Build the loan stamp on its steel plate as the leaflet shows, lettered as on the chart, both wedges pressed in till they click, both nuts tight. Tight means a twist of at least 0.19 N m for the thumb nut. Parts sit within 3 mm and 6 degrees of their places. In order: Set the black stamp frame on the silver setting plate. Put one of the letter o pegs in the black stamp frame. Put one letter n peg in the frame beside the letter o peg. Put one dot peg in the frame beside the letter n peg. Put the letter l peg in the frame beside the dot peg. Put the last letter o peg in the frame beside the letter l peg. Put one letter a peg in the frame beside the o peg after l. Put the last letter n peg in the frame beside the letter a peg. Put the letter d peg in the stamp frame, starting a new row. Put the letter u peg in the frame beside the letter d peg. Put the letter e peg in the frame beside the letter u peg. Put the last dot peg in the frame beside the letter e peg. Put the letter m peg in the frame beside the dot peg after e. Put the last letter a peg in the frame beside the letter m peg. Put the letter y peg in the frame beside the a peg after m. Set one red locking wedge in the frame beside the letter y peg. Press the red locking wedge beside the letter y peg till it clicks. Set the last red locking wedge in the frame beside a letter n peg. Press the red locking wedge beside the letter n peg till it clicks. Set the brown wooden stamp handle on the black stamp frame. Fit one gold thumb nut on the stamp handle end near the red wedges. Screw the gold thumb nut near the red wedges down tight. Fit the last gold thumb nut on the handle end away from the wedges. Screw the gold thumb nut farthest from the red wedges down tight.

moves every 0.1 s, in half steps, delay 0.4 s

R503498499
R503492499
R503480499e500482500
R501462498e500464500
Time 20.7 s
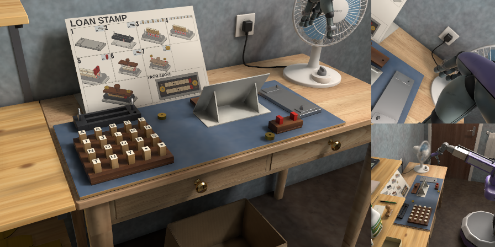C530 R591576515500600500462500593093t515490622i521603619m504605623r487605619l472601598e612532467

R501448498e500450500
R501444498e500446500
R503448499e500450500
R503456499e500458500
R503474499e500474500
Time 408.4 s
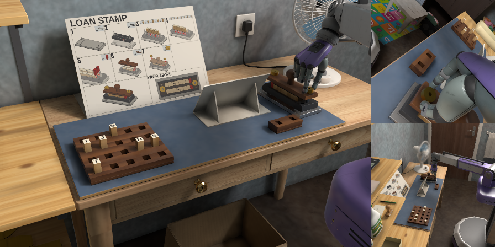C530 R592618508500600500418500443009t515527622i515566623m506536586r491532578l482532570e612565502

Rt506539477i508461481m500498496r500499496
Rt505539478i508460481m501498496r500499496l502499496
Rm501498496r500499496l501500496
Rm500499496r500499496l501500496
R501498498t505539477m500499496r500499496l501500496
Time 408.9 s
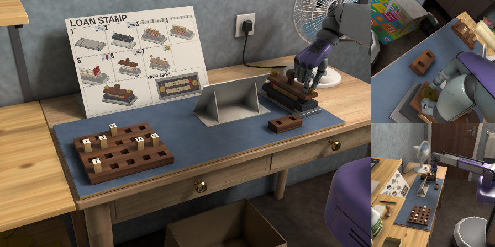C530 R592619508500600500418500443003t516531621i515564622m506535583r492531575l483531566e612565502

Rm500499496r500499496l501500496
Rm500499496r500499496
Rt505538478m500499496r500499496l500500497
R501500498m500499496r500500496
R500504500500502500500
R500504500500512500500m500500497r500500497
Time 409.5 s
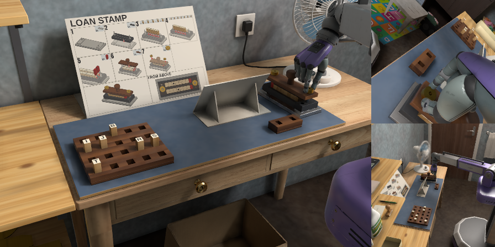C530 R592618508500600500418500443002t516531621i515565622m507532576r492529569l484531559e612565502

R501502498500528500500
R501502498502558501500
R501502498502586501500
R500502500502604501500
R500502500500608500500
R500502500500610500500
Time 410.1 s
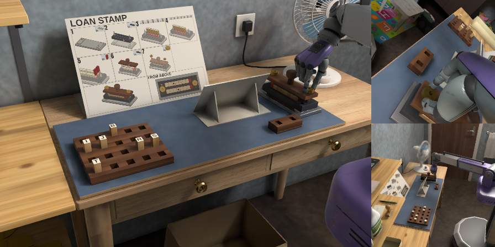C530 R592619508500600499413500450001t515532621i516565622m507532571r492528565l483531556e613566501

R500504500503610499500
R501504498503610499500
R501502498503608499500
R500502500503608499500
R500502500501608498500
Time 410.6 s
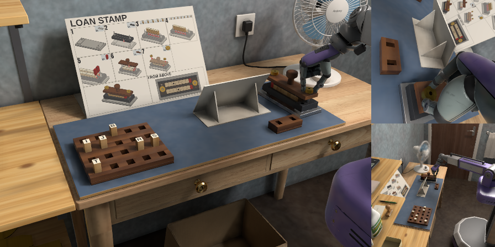C530 R592619508500600499405500530001t514532621i516565622m507532570r492528565l483531556e618565479

R500502500501610498500
R502502501503600499500
R502502501503568497500
hold
hold
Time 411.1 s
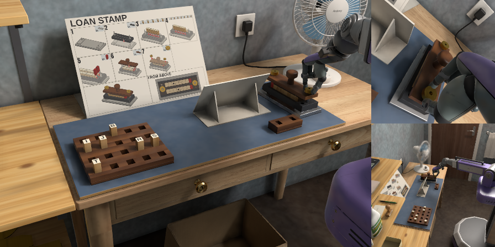C530 R592619508499600498475501597001t514532621i516565622m507532570r492528565l483531556e602564457

Rt509538478i508459480m500501499r500501498
hold
hold
R500502500500512500500
R501502498500522500500
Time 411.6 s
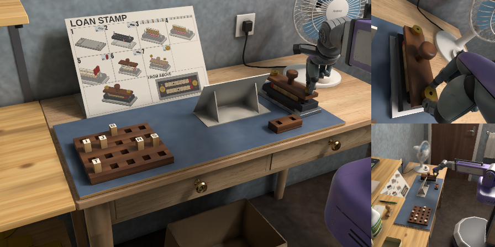C530 R592619508500600500514500599001t514532621i516565622m507532570r492528565l483531556e595565455

R501502498500528500500
R500502500500528500500
R500502500500528500500t505537479
R500502500500528500500
R500502500500528500500
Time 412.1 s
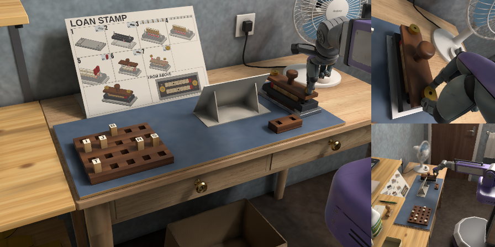C530 R593619508500600500521500598002t516532621i515565622m507533570r492529564l483531556e594565455

R500502500498528499500
R501502498498528499500
R501502498500528500500
R501502498500528500500
R501502498500528500500
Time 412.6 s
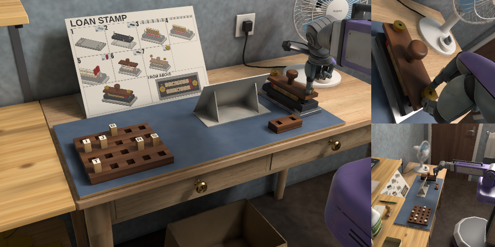C530 R592619508500600500543500590002t515532621i515565622m507533570r492529564l483531556e588565457

R500502500498528499500
R501502498498528499500
R501502498498524499500
R501502498500520500500
R501502498500516500500
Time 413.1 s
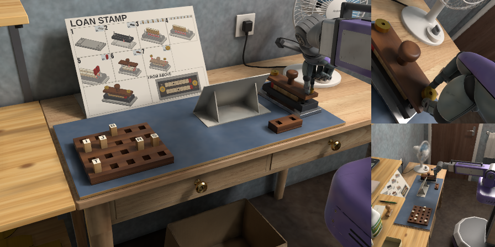C530 R592619508500600500563500578002t515532621i516565622m507533570r492529564l483531556e583565459

R501502498500514500500
R501502498500512500500
R503502499500512500500t510537479
R503502499497510501500
R501502498497510501500
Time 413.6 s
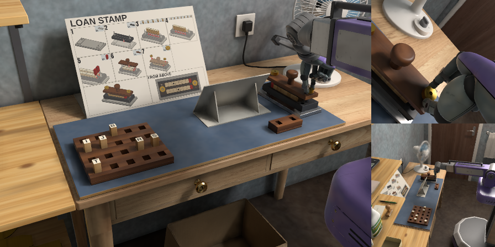C530 R592619508500600500576500564002t513532621i516565622m507533570r492529564l483531556e579565463

R501502498500510500500
R501502498500510500500
R501502498500508500500
R501502498500508500500
R501502498500506500500
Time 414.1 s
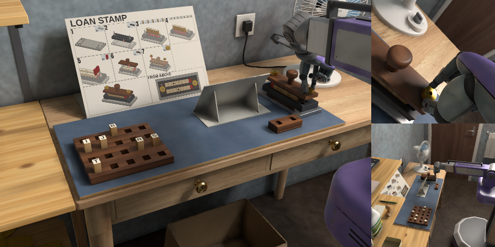C530 R592619508500600500582500557002t514532621i516565622m507533570r492529564l483531556e578565465

hold
R501502498497504501500
hold
R501502498500504500500
R501502498500504500500
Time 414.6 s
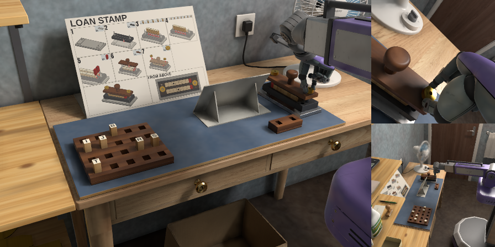C530 R592619508501600501585499552002t514532621i516565622m507533570r492529564l483531556e577565466

R501502498500506500500
R501502498499508502500
R501502498499508502500t510537479
R501502498500508500500
R501502498500506500500
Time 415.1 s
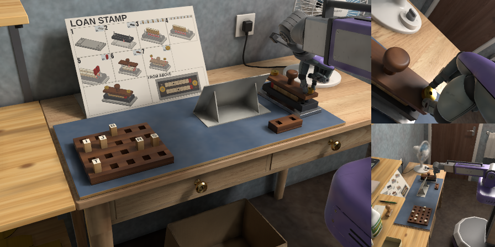C530 R592619508501600500587499550002t514532621i516565623m507533570r492529564l483531556e576565467

R501502498500506500500
hold
hold
R501502498499504502500
hold
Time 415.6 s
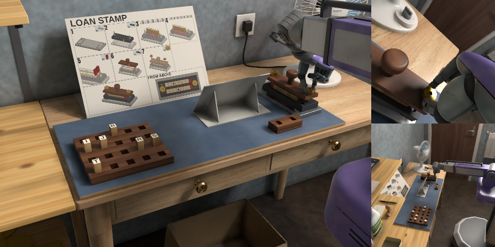C530 R592619508500600500589500545002t514532621i516565622m507533570r492529564l483531556e576565468

hold
R501502498500504500500
hold
R501502498500504500500t511537479
hold
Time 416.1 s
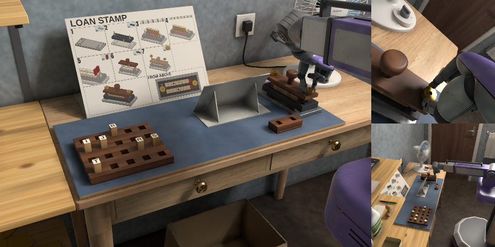C530 R592619508500600500590500543002t515532621i516565623m507533570r492529564l483531556e575565468

R501502498499504502500
hold
hold
R500502500
hold
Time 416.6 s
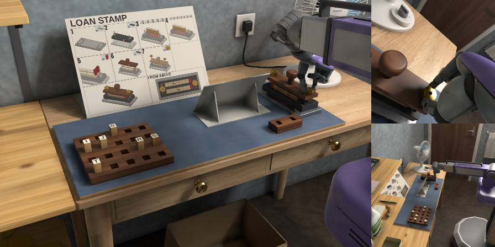C530 R592619508500600500591499541002t516532621i516565622m507533570r492529564l483531556e575565469

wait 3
R500502500500504500500
R502502501500506500500
R502502501498508499500
R502502501500508500500
R500502500500508500500
R501502498500508500500
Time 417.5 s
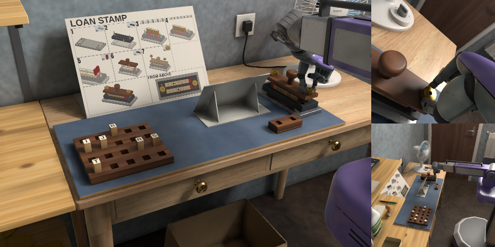C530 R592619508500600500592500539002t516532621i516565622m507533570r492529564l483531556e575565469

R500502500499510502500
R502502501499510502500
R502502501500508500500
R501502498500508500500
R501502498500508500500
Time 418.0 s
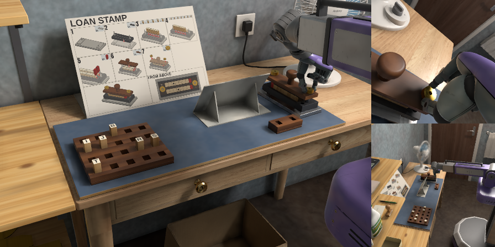C530 R592619508501600500594499534002t516532621i516565622m507533570r492529564l483531556e574565471

R502502501499510502500
R502502501499508502500
R503502499500508500500
R501502498500508500500
R501502498500510500500
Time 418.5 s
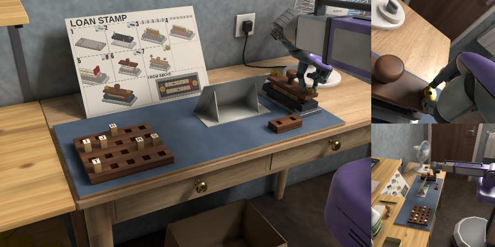C530 R592619508500600500596500529002t515532621i516565622m507533570r492529564l483531556e573565472

R503502499500510500500
R502502501500510500500
R503502499497508501500
R501502498499508502500
R503502499500508500500
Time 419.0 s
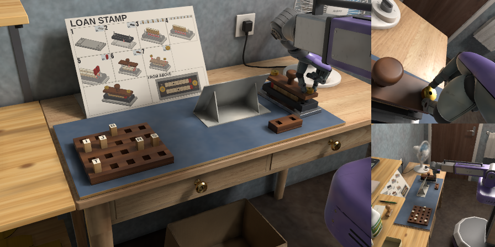C530 R592619508500600500597500523002t515532621i516565623m507533570r492529564l483531556e573565474

R503502499500508500500
hold
hold
R501502498500504500500t513537479i508459480
hold
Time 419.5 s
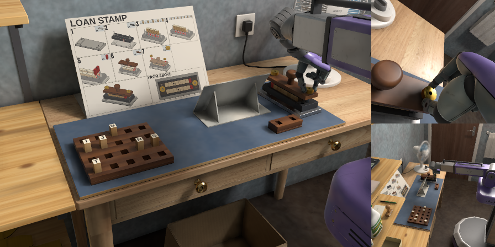C530 R592619508500600500599500517002t514532621i516565623m507533570r492529564l483531556e572565475

hold
R503502499499504502500
R502502501499506502500
R502502501500508500500
R502502501500510500500
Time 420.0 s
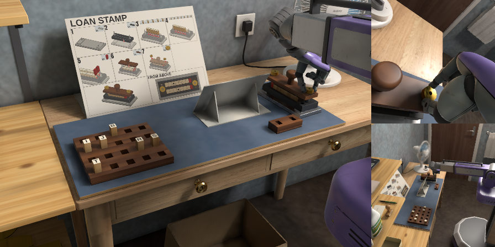C530 R592619508500600500599500515002t515532621i516565622m507533570r492529564l483531556e572565476

R503502499500510500500
R503502499500510500500
hold
hold
hold
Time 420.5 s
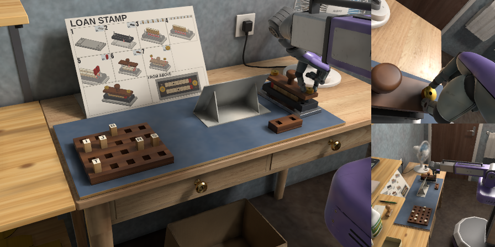C530 R592619508500600500599500510002t515531621i516565622m507533570r492529564l483531556e572565477

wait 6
R503498499500500500500
hold
hold
hold
R500500500t508525490i504474491r500500499
Rt501504499i500495499r500500499
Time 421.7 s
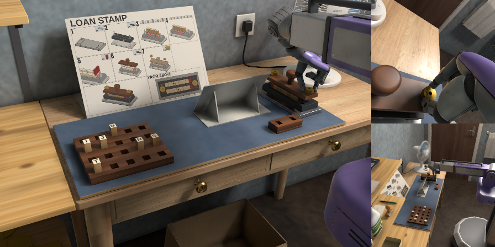C530 R592619508501600500600499508002t516531621i516564622m507533570r492529564l483531556e572565478

R502500501499504502500t500499500i499501500r499500500
Ri499501500r499500500
Ri500501500r500500499
R501500498t501500500r500500499
Rt502497499i500504500
Rt502492499i500508500m500502505r500500504l500500502
Rt500493500i499509500m500501510r500499506l499500509
Rt499496501i499505500m500500510r499501509l500500506
Rt499500501i499500500m499502509l500501509
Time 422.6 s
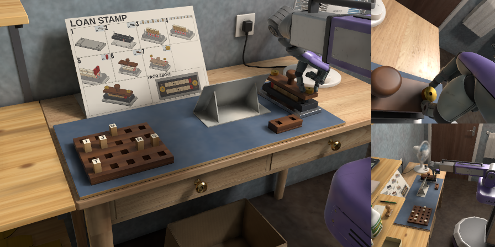C530 R592619508500600500600500507006t514528622i516567623m507533570r492529564l483531556e572565478

Rm499503505l500501505
Ri500497500m499502504r500501503l500501503
R501496498m500501503r500501503l500501502
Rl500501502
Rm500501502l500501504
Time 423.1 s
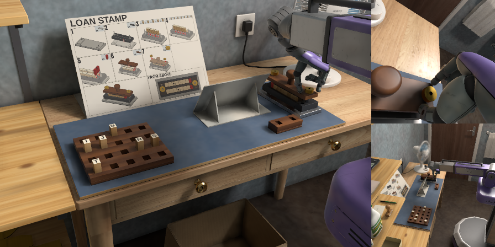C530 R592619508500600500600500507018t515521622i515576623m507534581r492529573l483531564e572565478

Rr500501501
Rm500500501l500500502
hold
Rt500498500i500502500
R502492501t500495500i500505500
R502484501
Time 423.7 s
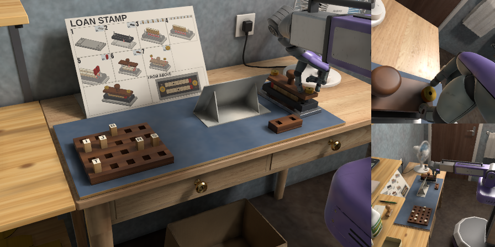C530 R592619508500600500600500507017t515522622i515573623m506537586r491531579l482532570e572565478

R503472499
R501462498
R500438494
R502416490
R504410469
R507416447
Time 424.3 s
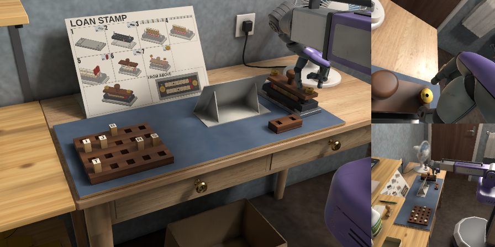C530 R592615508500600500600500507024t515518622i515577623m506536587r491532579l482532570e572563478

R507430425
R509444415
R507466436
hold
hold
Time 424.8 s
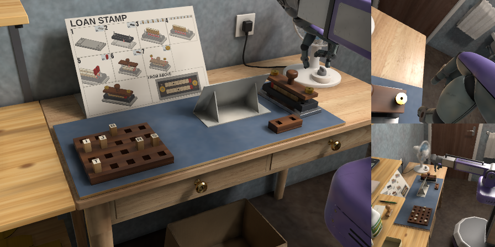C530 R593596501500600500600500507024t515517622i515577623m506536587r491532579l482532570e572547473

hold
hold
hold
hold
R501498498
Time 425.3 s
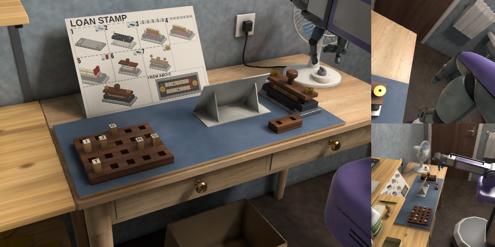C530 R594590491500600500600500507024t515517622i515577623m506536587r491532579l482532570e574541461

hold
hold
hold
hold
hold
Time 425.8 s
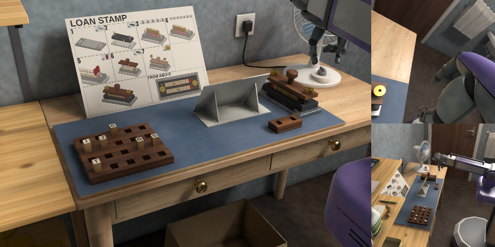C530 R594590490500600500600500507024t515517622i515577623m506536587r491532579l482532570e574541461

hold
hold
hold
hold
hold
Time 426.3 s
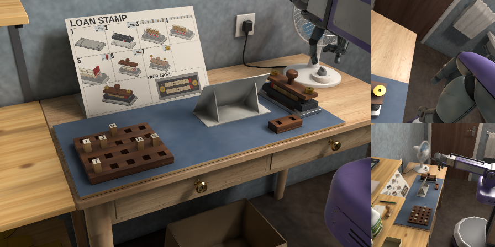C530 R594590490500600500600500507024t515517622i515577623m506536587r491532579l482532570e574541461

done
